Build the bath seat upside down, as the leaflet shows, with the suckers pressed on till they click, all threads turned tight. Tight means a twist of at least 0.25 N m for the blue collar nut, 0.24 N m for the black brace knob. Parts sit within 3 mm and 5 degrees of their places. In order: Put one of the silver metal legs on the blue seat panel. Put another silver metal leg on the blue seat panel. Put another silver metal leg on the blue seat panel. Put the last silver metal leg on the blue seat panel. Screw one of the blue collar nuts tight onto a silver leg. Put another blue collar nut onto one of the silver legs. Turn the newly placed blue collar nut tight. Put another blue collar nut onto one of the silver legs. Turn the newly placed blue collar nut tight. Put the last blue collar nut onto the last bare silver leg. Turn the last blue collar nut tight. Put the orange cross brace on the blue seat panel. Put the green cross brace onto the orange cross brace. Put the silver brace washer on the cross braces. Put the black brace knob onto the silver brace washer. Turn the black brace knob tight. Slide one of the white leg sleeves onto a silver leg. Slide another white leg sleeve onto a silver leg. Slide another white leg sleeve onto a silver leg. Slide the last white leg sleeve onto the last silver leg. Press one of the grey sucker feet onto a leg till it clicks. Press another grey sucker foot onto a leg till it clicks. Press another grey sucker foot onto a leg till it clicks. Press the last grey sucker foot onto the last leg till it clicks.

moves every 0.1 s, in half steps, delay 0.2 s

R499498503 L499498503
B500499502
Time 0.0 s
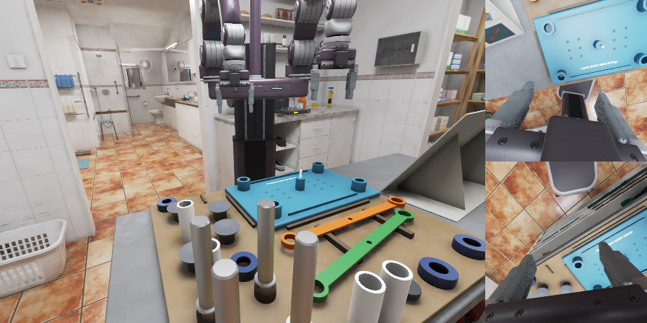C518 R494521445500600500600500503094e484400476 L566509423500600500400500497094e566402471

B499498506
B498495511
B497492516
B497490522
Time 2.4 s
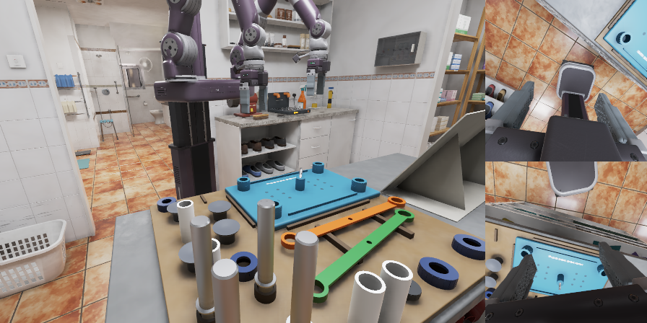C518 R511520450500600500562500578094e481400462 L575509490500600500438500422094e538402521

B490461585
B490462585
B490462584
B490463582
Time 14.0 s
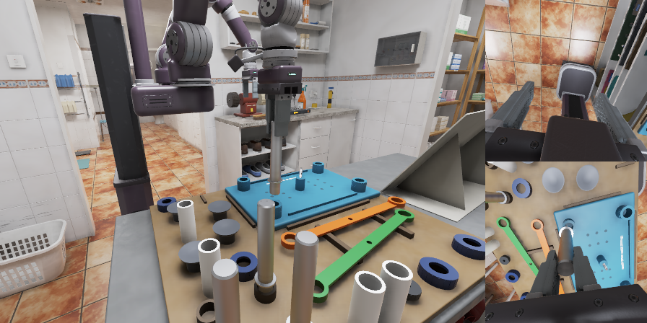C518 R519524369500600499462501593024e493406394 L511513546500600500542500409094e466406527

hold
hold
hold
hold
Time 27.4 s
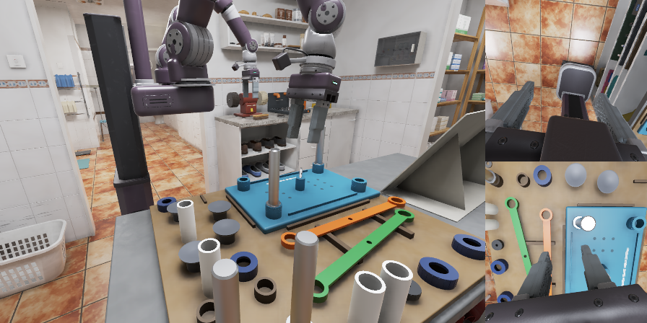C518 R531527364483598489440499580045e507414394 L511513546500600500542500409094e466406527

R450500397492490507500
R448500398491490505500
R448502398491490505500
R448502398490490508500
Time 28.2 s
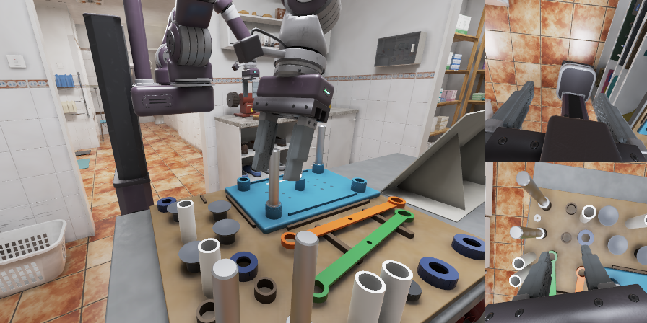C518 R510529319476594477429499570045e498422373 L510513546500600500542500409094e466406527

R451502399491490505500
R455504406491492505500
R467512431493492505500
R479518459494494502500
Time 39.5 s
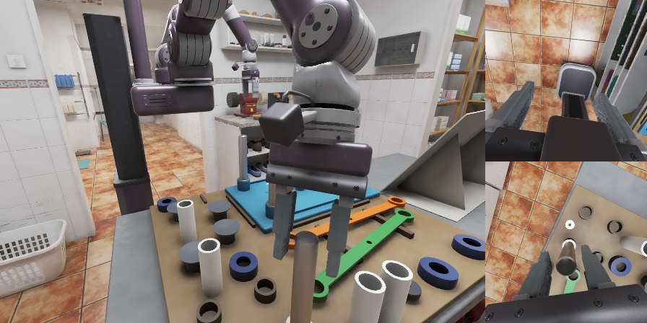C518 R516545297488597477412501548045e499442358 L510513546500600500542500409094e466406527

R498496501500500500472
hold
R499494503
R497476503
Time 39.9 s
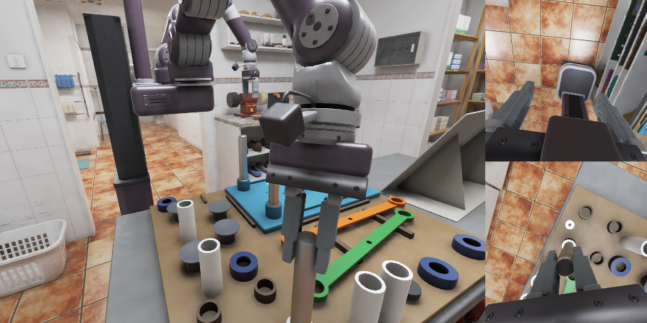C518 R516545297488597477412500548024e499442358 L510513546500600500542500409094e466406527

R501456508500498500500
R515444529500492500500
R530440555500484500500
R542454576500480500500
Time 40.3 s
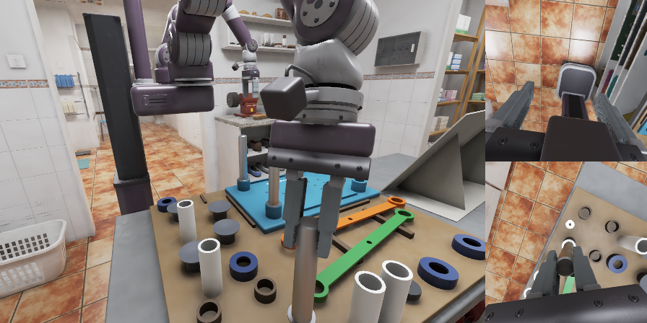C518 R517539298488596476411501546024e498439359 L510513546500600500542500409094e466406527

R551474588502480499500
R554488591503480501500
R555492593503480501500
R555492593502480499500
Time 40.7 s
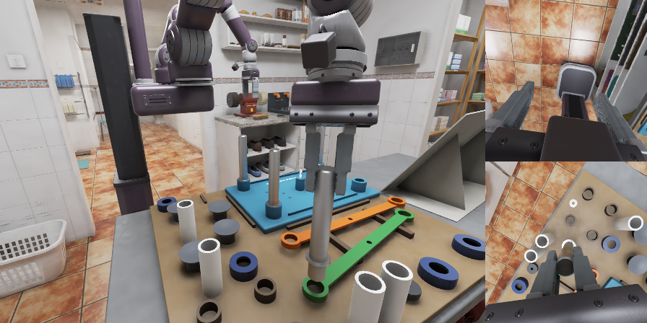C518 R527531315492596474406501533024e502427369 L510513546500600500542500409094e466406527

R553490594502478499500
R555490593502478499500
R555490593502480499500
R555490593502480499500
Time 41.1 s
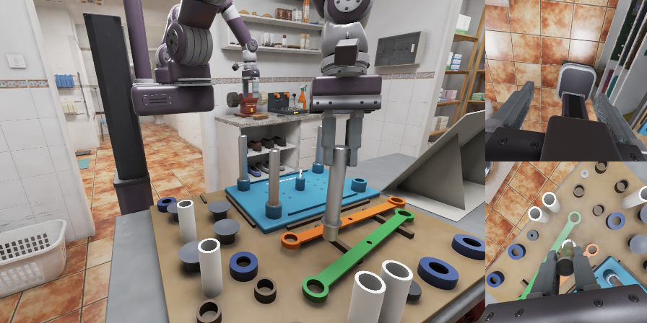C518 R540529334496596474402500518024e508421380 L511513546500600500542500409094e466406527

R555492593502478499500
R553492594502478499500
R553492594502480499500
R555490593500480500500
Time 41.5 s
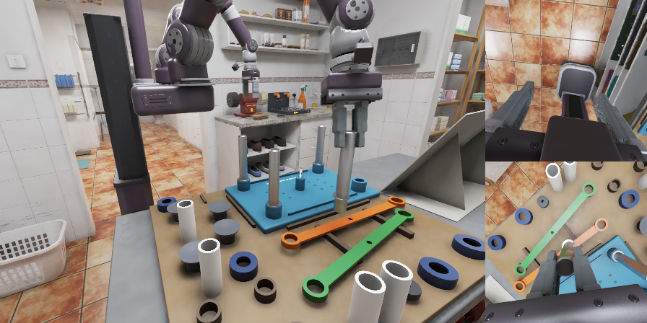C518 R552527354500596474400500502024e513418392 L511513546500600500542500409094e466406527

R555490593500478500500
R555490595502478499500
R555490593502478499500
R555490593502478499500
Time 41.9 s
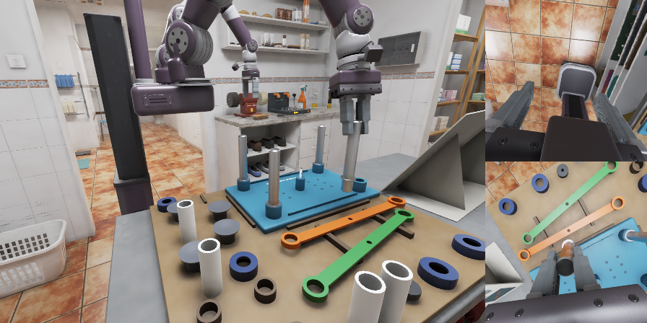C518 R565526374503596473401500487024e518417403 L511513546500600500542500409094e466406527

R555490593502480499500
R554492591501480497500
R550496584502480499500
R537504561502484499500
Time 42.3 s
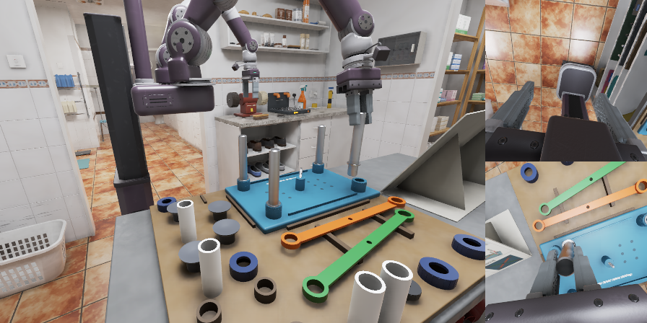C518 R577524394507597475404500472024e522418414 L511513546500600500542500409094e466406527

R522514537501490497500
R509512518
R500502506500498500500
hold
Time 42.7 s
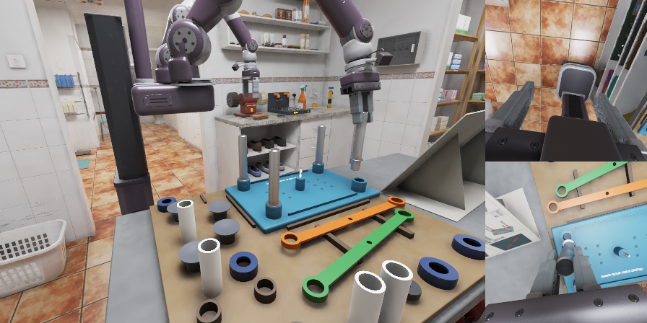C518 R585526405510597476407500463024e526422421 L511513546500600500542500409094e466406527

hold
R504508488
R510518475
R508524474
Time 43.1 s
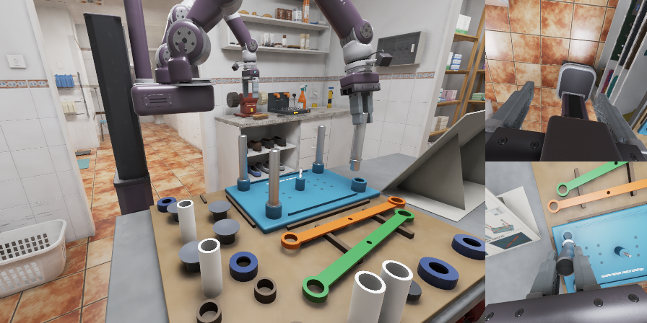C518 R585526405510597476407500462024e527422421 L510513546500600500542500409094e466406527

R504522482
R501522491
R497522499
R496520501
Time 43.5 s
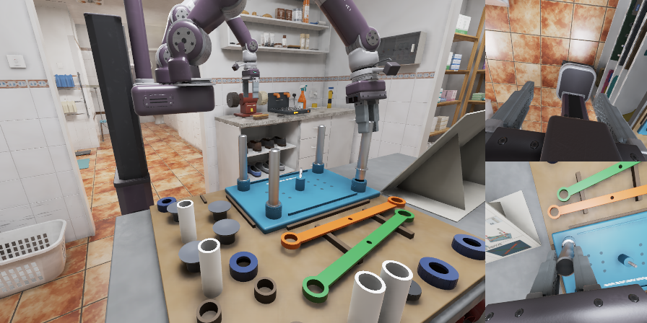C518 R587532400510597476407500462024e530427419 L511513546500600500542500409094e466406527

R498520501
R498520501
R498518501
R498512501
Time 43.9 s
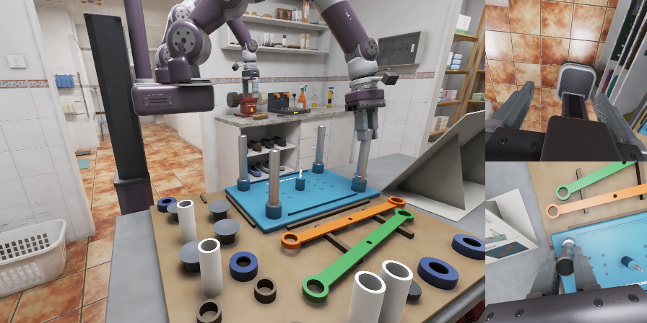C518 R587537400510597476407500462024e532430418 L511513546500600500542500409094e466406527

R496508501
hold
hold
R498498501
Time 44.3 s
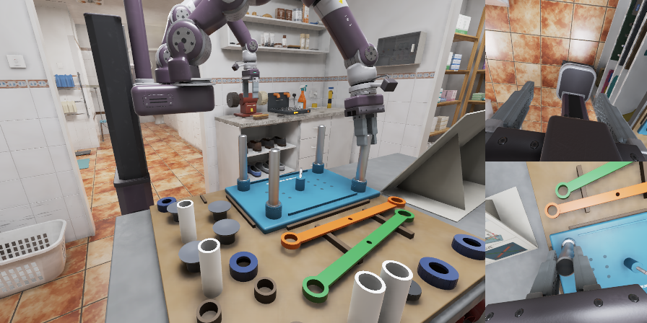C518 R587540400510597476407500462024e533433418 L511513546500600500542500409094e466406527

hold
R497498499502500499540
R497498499502500499540
R496498501500500500540
R496498501500500500540
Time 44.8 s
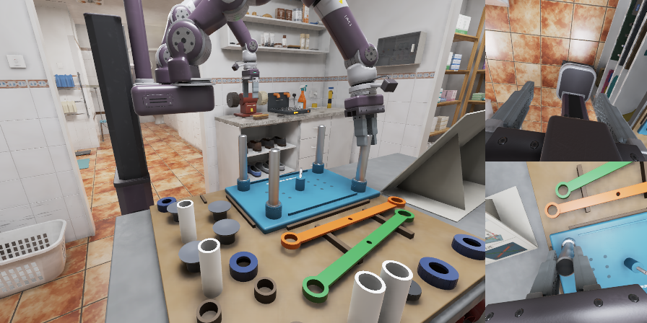C518 R587540400510597477407501462024e533433418 L510513546500600500542500409094e466406527

R498498501500500500540
R498498501500500500540
R498498501500500500522
hold
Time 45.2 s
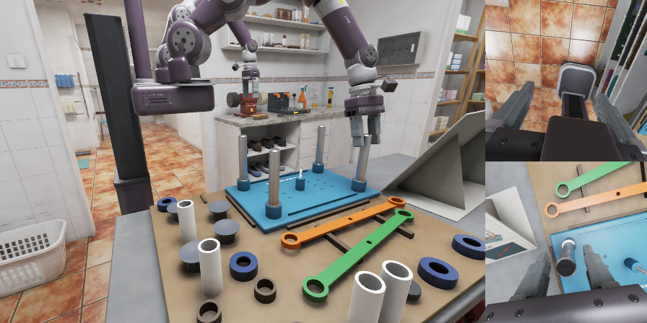C518 R587540400510597477407500462063e533433418 L511513546500600500542500409094e466406527

R496494501
R496476499
R500460494
R511478466495496498500
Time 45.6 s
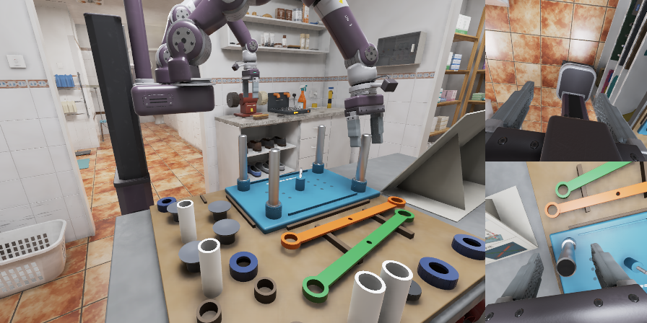C518 R587540400510597477407500462072e533433418 L511513546500600500542500409094e466406527

R525506434487492494500
R535532415483488493500
R540548409480486490500
R537554408479484489500
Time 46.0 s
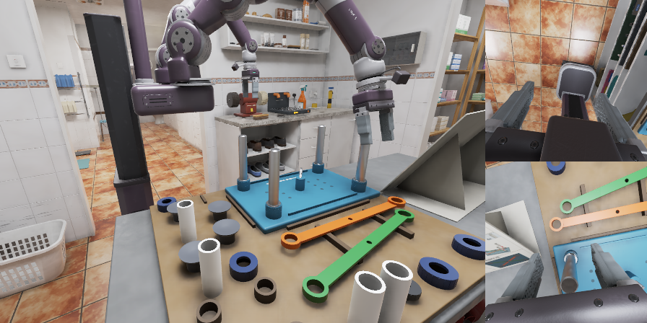C518 R591537390513595472409500458072e532432415 L510513546500600500542500409094e466406527

R538552410480484486500
R538550412480484486500
R538552412480484486500
R538552410479484484500
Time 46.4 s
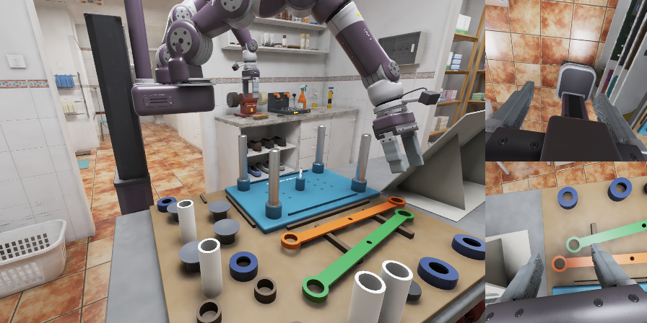C518 R599549371524589461414500448072e537446407 L511513546500600500542500409094e466406527

R538552412479484484500
R539550414481484483500
R537546421482486485500
R529534439485488488500
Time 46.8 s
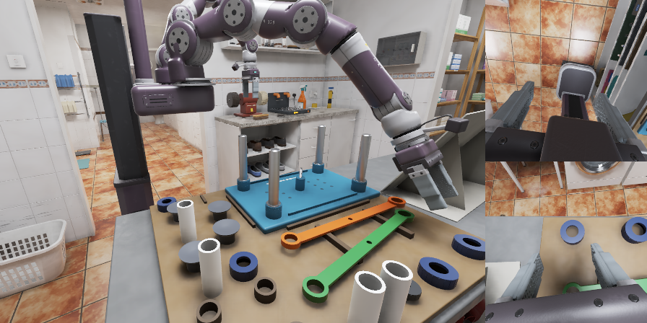C518 R607561351536580453421500439072e538465398 L511513546500600500542500409094e466406527

R519522457490492489500
R509510478
hold
hold
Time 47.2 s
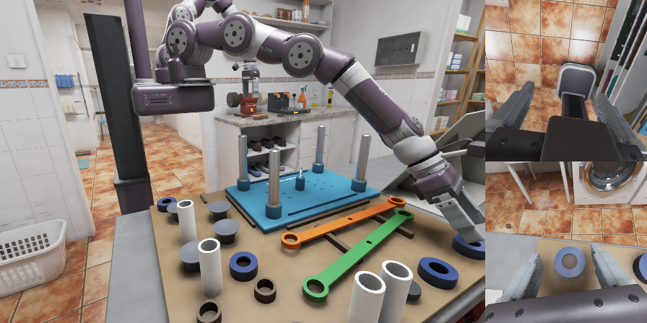C518 R613569339545573449425500433072e536483392 L511513546500600500542500409094e466406527

hold
R497514503
R495528504499498498500e496532501
R494530502e496534501 Le499502498
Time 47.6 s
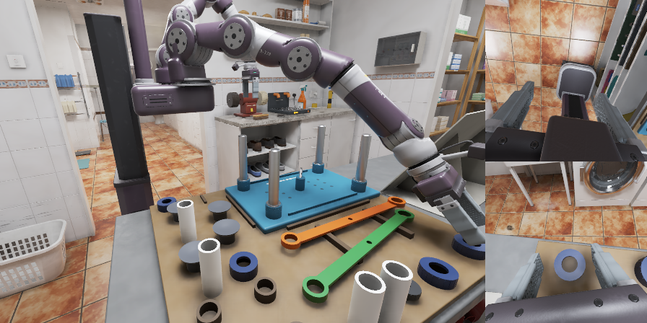C518 R613569339546572449425500433072e535485392 L511513546500600500542500409094e466406527

R496526501
R496518501
R497510503
hold
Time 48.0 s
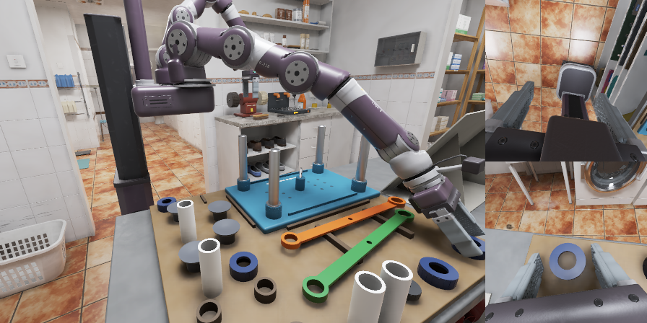C518 R613576339547572449426500433072e534492392 L511513546500600500542500409094e466406527

hold
hold
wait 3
R494494502
hold
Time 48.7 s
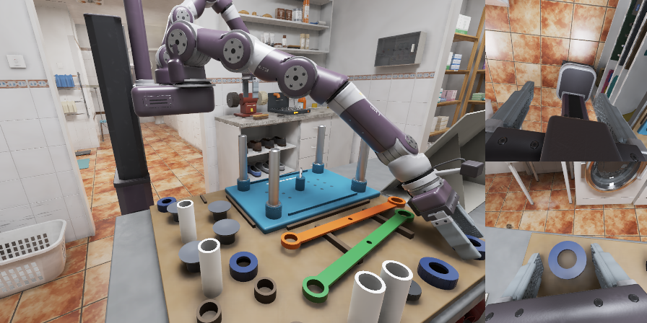C518 R613577339547572449426500433072e534494392 L511513546500600500542500409094e466406527

R496496501
hold
hold
R496496501498500501460
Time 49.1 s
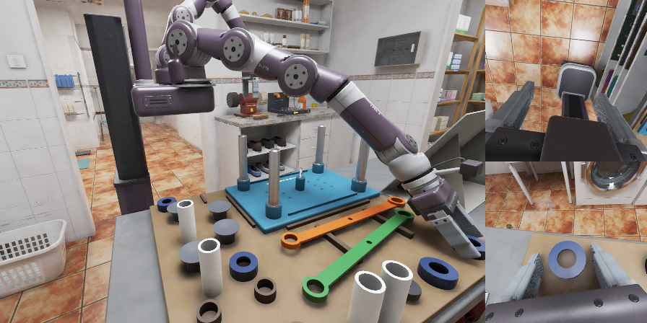C518 R612577339547572449426500433072e534493392 L511513546500600500542500409094e466406527

R496496501498500501460
R496496501500500500460
R496496501500500500490
R496494501500500500490
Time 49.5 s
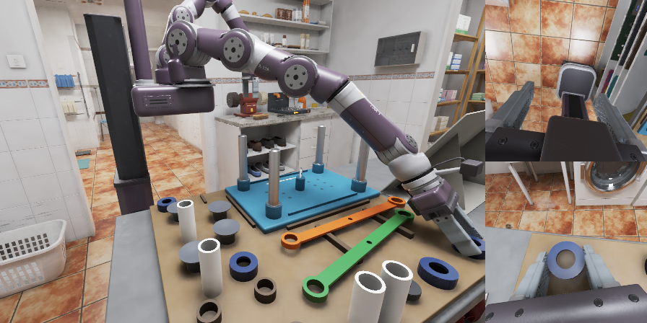C518 R612577339547572448426500433051e534494393 L511513546500600500542500409094e466406527

R495476504500500500490
R488454509
R468434522503500501500
R445426541506498506500
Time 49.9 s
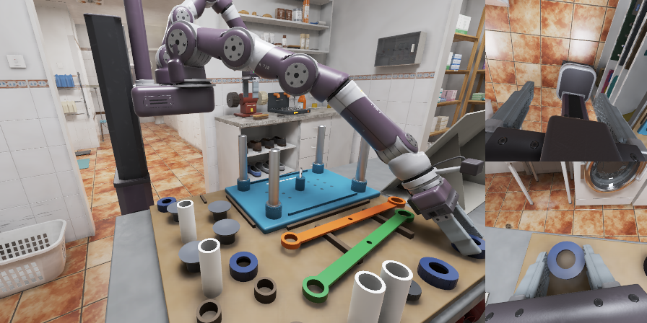C518 R613575339547572448426500433051e534491392 L511513546500600500542500409094e466406527

R427430556513498512500
R416440562517498517500
R416446567520496520500
R418450568523494523500
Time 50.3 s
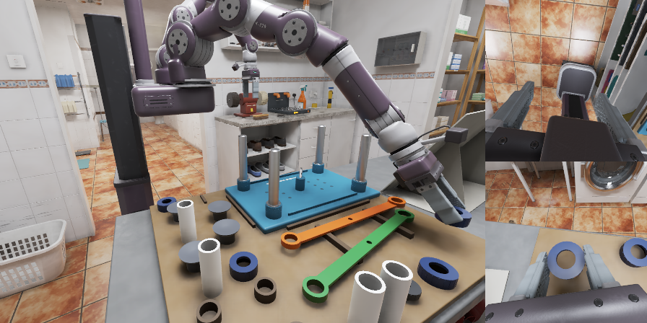C518 R604561347545575452427500431051e531468395 L511513546500600500542500409094e466406527

R427450569525492527500
R435452572525492527500
R439454577522490526500
R444454582521490524500
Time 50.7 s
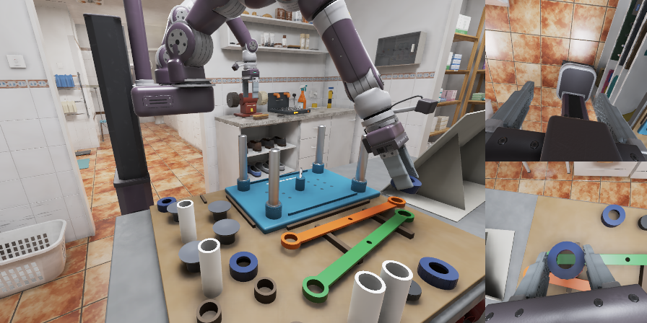C518 R588549361535588467430500428051e529442397 L510513546500600500542500409094e466406527

R454454585518488519500
R465454585513486512500
R475454579504486505500
R484456574496488495500
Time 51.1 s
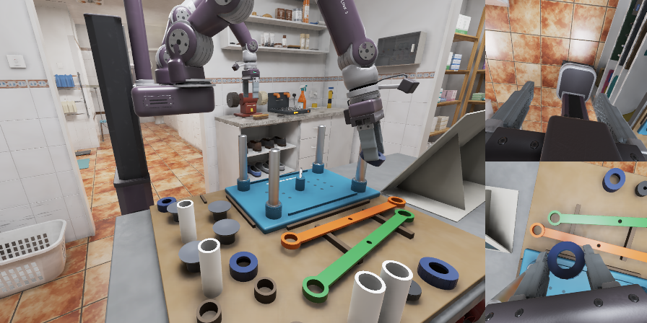C518 R579541375522596481435500424051e527426402 L511513546500600500542500409094e466406527

R489462559491490486500
R494468547487492481500
R493474541487492481500
R495476538488492479500
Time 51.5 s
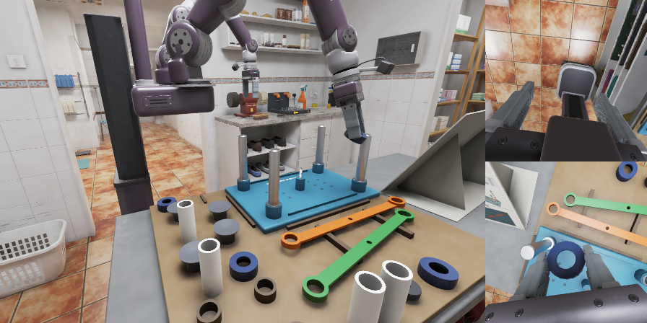C518 R575530393526595482443500418051e522416411 L511513546500600500542500409094e466406527

R496476536486492473500
R496476536482492468500e433522537 Le501498502
R495482534483492470500
R497496527486492473500
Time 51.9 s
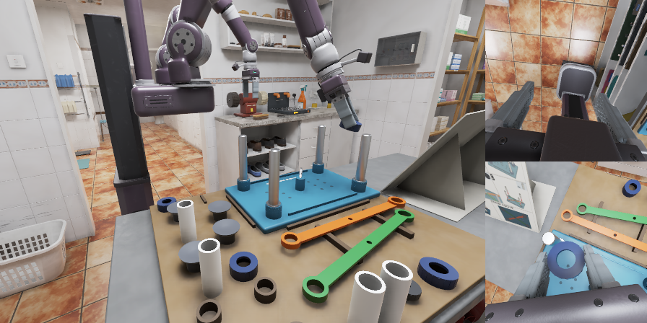C518 R575525401543586474448500414051e511416420 L511513546500600500542500409094e466406527

R500504517491494480500
R500502506494498489500
hold
hold
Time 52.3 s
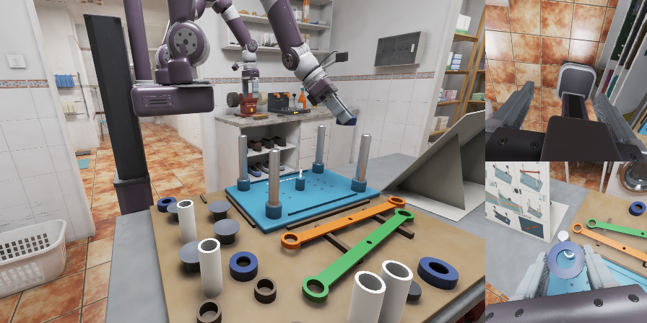C518 R575523407561573468453500412051e502422425 L510513546500600500542500409094e466406527

R496500499
R505502496
R523506487
R541512479
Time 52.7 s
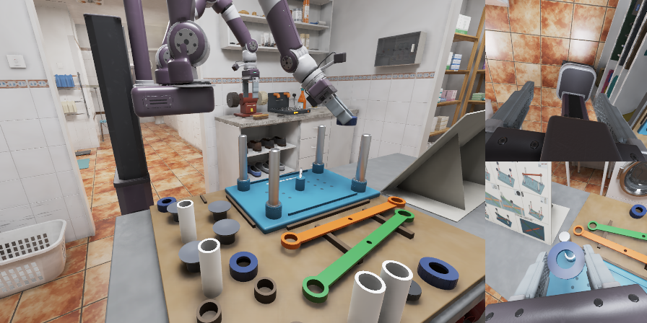C518 R575523407562572467453500412051e502422425 L511513546500600500542500409094e466406527

R554516472502500499500
R548518474
R529518485
R509520495
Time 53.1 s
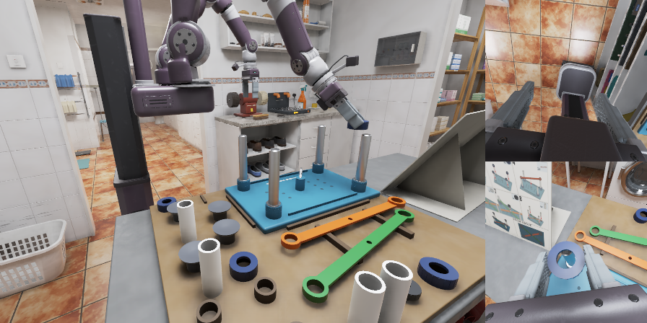C518 R583526403561572467453500412051e508426423 L510513546500600500542500409094e466406527

R498522501
R496524501
R498524501
R497518499
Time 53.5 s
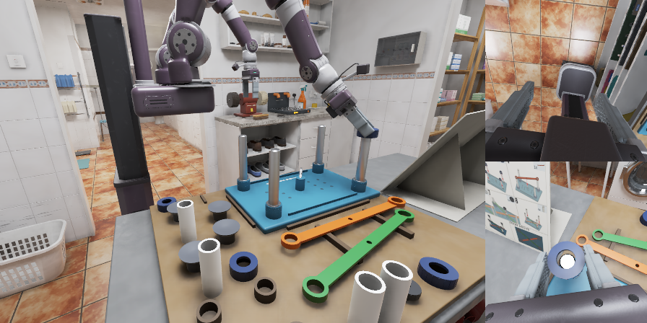C518 R588531401561572468453500412051e512432422 L510513546500600500542500409094e466406527

hold
R496500501
hold
hold
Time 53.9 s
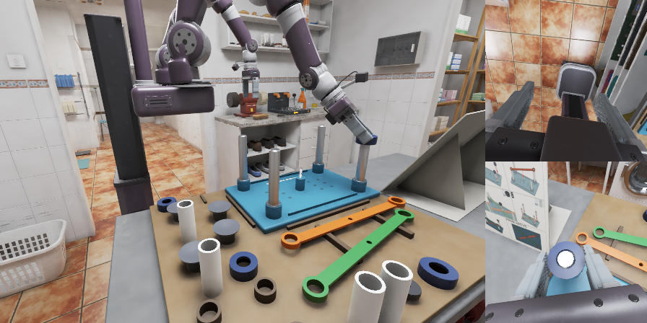C518 R588535401561572468453500412051e513435422 L511513546500600500542500409094e466406527

R497518499
R497544499
R499564498
R498576501
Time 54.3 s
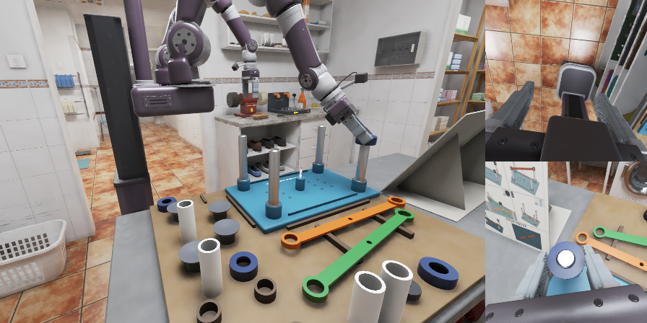C518 R587537401561572468453500412051e514436422 L510513546500600500542500409094e466406527

R498582501
R498578501
R496564501
R496546501
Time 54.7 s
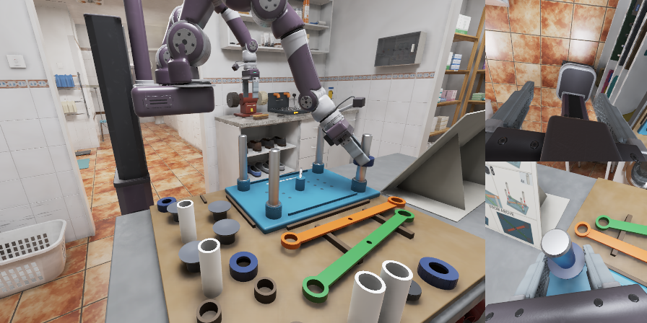C518 R588553401561572467453500412051e519450421 L511513546500600500542500409094e466406527

R496526501
R498512501499502498500
R500504500499514498500
R500502500500530500500
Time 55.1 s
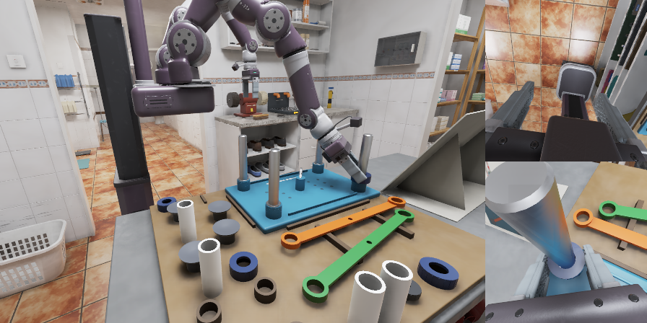C518 R587564401561572468453500412051e521460421 L510513546500600500542500409094e466406527

R502500499500536500500
R500500500500532500500
R500500500500520500500
hold
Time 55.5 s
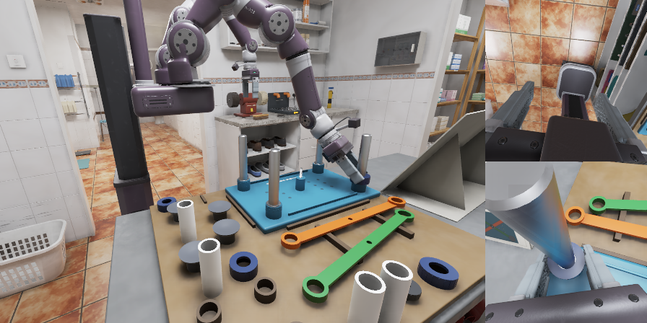C518 R587565401554572456437500422051e525460426 L510513546500600500542500409094e466406527

hold
hold
R498498501500500500500
hold
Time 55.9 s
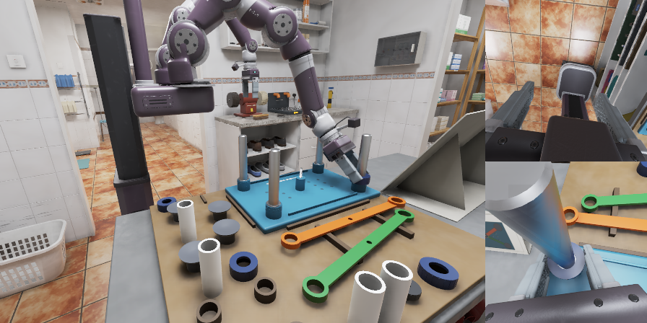C518 R587565401550572452430500428051e527461427 L510513546500600500542500409094e466406527

hold
hold
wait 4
R498498501500500500510
R498498501500500500505
